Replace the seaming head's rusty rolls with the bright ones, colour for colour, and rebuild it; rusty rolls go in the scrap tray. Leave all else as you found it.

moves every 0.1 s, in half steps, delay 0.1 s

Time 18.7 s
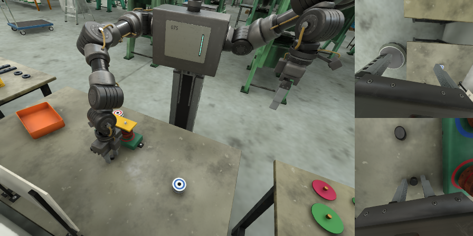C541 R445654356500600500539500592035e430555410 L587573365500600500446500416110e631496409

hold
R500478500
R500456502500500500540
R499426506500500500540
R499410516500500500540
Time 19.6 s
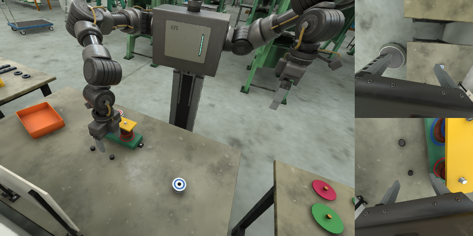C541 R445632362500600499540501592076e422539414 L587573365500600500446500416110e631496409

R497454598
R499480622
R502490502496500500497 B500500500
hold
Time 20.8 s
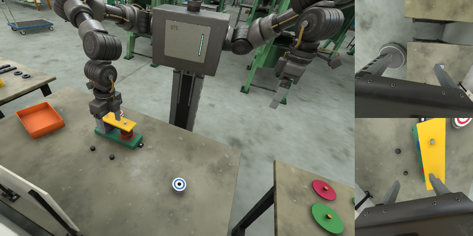C541 R445620372500600496541503591076e413529421 L587572366500600500446500416110e631496409

R495500576
R495518556502498500500
R497526530
R499524508
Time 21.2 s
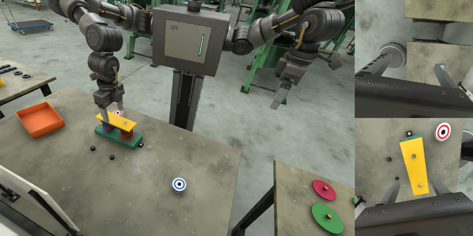C541 R444620385500600500540500592076e406528426 L587572366500600500446500416110e631496409

hold
R500506498
R500500502
hold
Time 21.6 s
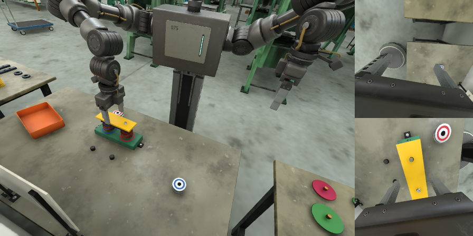C541 R444623386500600501539499592076e405530426 L587573365500600500446500416110e631496409

hold
R502512502
R504528504e500512496
R501536506
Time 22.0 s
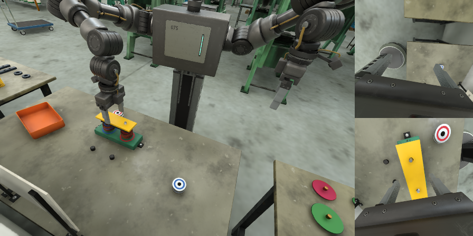C541 R444623386500600501539499592076e405530426 L587572365500600500446500416110e631496409

R502530504
R500518502
hold
R500500500
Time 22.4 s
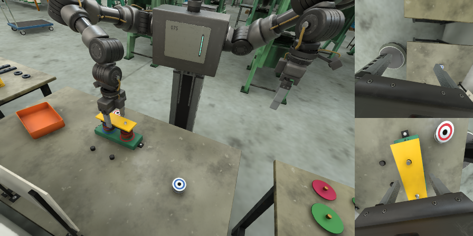C541 R445629387500600501539499592076e405533425 L587572365500600500446500416110e631496409

R500498500500500500460
R500500500500500500460
R500500500500500500460
R500500500500500500460
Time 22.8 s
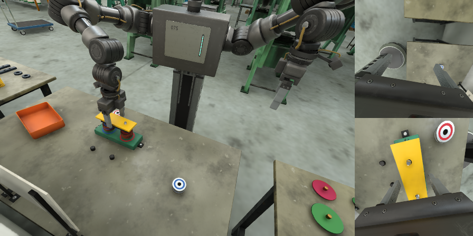C541 R445629387500600501539499592066e405533425 L587572366500600500446500416110e631496409

R500500500500500500460
R500500500500500500490
R500500502500500500490
R500500502500500500490
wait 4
R500476500
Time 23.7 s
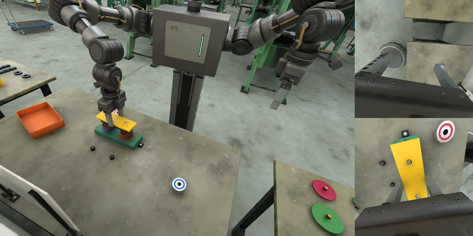C541 R445629387500600501539499592055e405533425 L587573365500600500446500416110e631496409

R498454498
R487452487
R473470469
R455498448
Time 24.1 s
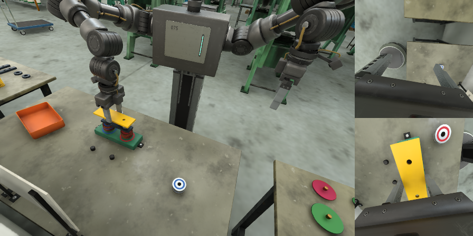C541 R443623386500600501539499592055e405530426 L587572366500600500446500416110e631496409

R442518432
R433536423e518526480
R431542421498500500500e525532474
R431550423
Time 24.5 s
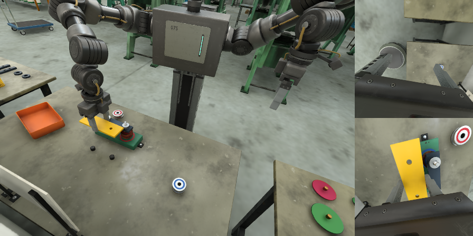C541 R434625375500600502539499592055e407532424 L587573365500600500446500416110e631496409

R433554425
R435562426
R438568430e558588457
R451572443e566602462
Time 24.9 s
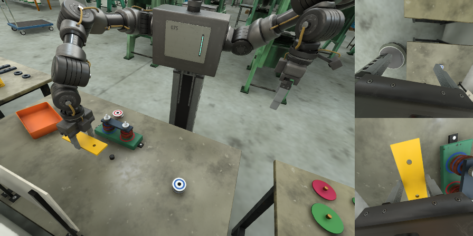C541 R419637359501600501539499592055e414542417 L587572366500600500446500416110e631496409

R464574460
R482562480
R493548491
R500532498
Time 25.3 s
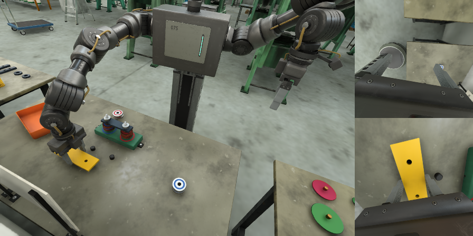C541 R413650352500600501539499592055e426560411 L587573365500600500446500416110e631496409

R500524502
R500512500
R500508500500500500517
hold
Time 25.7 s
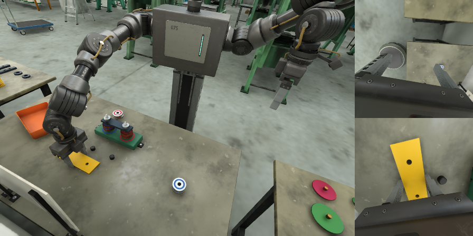C541 R413654352500600501539499592055e428565411 L587572365500600500446500416110e631496409

hold
hold
hold
hold
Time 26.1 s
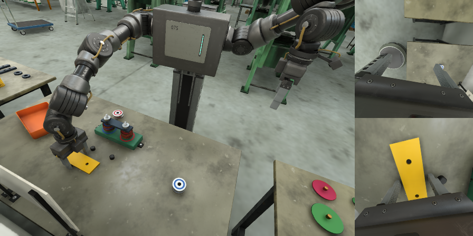C541 R413654352500600500539500592072e428565411 L587572366500600500446500416110e631496409

R498484500
R500462502500502500477
R507434513500514500500
R515418532500526500500
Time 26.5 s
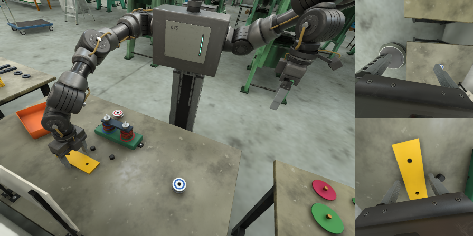C541 R413650352500600500540500592072e426562411 L587573365500600500446500416110e631496409

R525414553500538500500
R532418567500544500500e411424550
R539428578502548500500e419430555
R542438584502550498500e435432552
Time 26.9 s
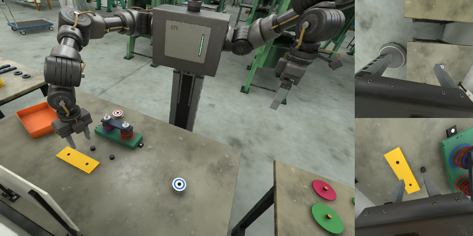C541 R418634362499600500562501579049e411548418 L587572366500600500446500416110e631496409

R546448591502550498500e447438549
R547456595502550498500e455446546
R546464593502550500500e464456541
R544476589502550500500e473462534
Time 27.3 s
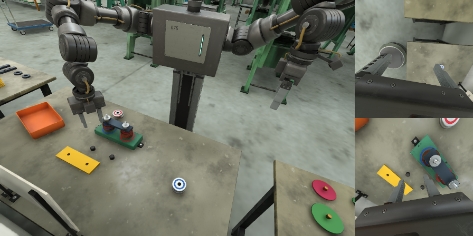C541 R427624378500600500584501555049e400536428 L587572365500600500446500416110e631496409

R535494572502550498500e480480524
R527512553502550498500e485500513
R515536532502542498500
R505552513502530500500
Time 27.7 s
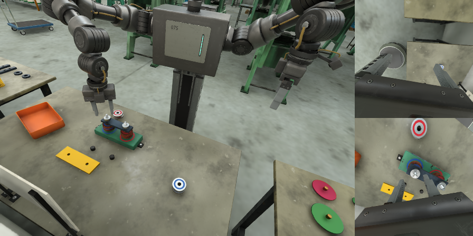C541 R433624391500600500597500525049e396532433 L587572366500600500446500416110e631496409

R500552504502518500500
R500538500500508500460 L500500500
R502520500500502498460
R500508502500498500460
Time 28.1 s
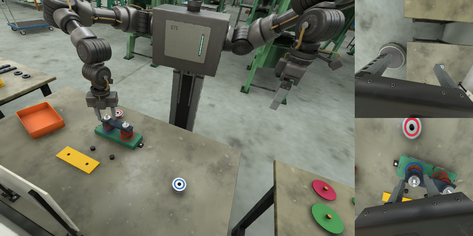C541 R433632391500600500599500514049e395538431 L587573365500600500446500416110e631496409

R500500500500498500460
R500500500500500500469
hold
hold
hold
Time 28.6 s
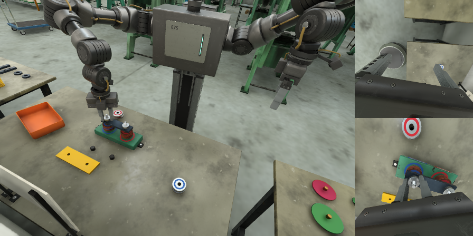C541 R434633391500600500599500515026e395539431 L587573366500600500446500416110e631496409

R498500500500454500500
R498500500500408500500e504484500
R498500500500376500500
R498500500500372500500
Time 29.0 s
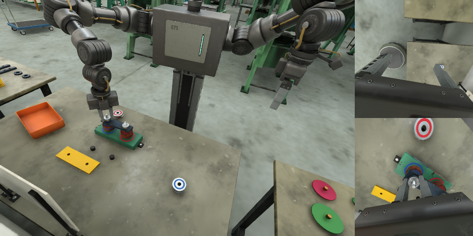C541 R434633391500600501587500549026e395538431 L587573366500600500446500416110e631496409

R498500500500372500500e508478499
R498500500500372498500
R498500500500372498500
R498500500500372498500e510478499
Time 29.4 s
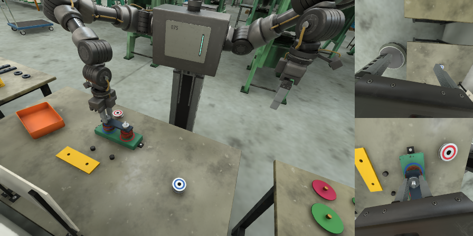C541 R434633392500600500522500598026e397534430 L587572366500600500446500416110e631496409

R498500500500372500500
R498500500500372500500e506490499
R498500500500372500500
R498500498500380498500
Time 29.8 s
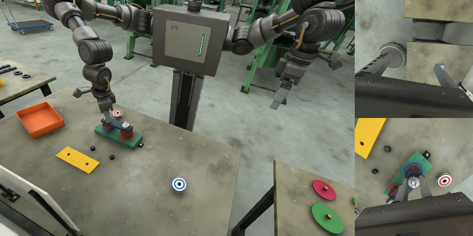C541 R434633392500600500442499582026e399531430 L587573366500600500446500416110e631496409

R498500498500418498500
hold
hold
hold
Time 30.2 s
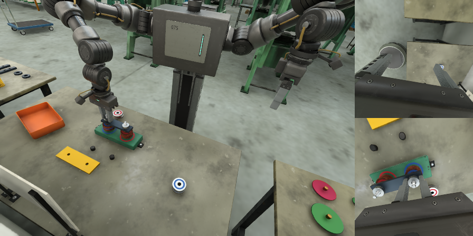C541 R434633392500600500412499547026e399530430 L587572366500600500446500416110e631496409

R498500498500500500510
hold
hold
hold
R500500498
